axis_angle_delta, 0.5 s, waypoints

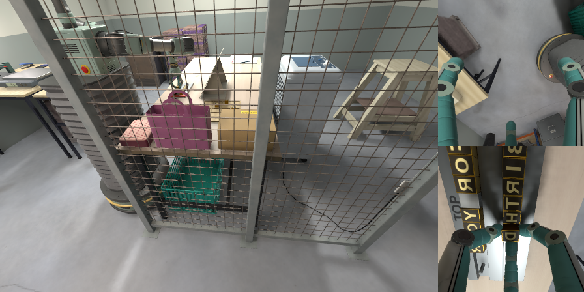R 470 -310 41, -1 0 -100, 42 91 0, 19, tips 0 -21 146, 17 10 147, -9 6 143. L 468 414 269, 0 0 -100, 0 -100 0, 142, tips 0 82 147, 71 -41 147, -71 -41 147. Base. Camera -905 -906 579, 76 16 -63, 17 -98 -5

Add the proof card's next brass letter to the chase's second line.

right position: -0.4 0.0 -0.7; rotation: -0.21 -0.47 -0.86 0.1; gripper: 0.4; thumb: 0.0 1.0 -0.4; index: -0.9 -0.9 -0.6; middle: 0.2 -0.2 -0.1
left position: 0.0 0.0 0.0
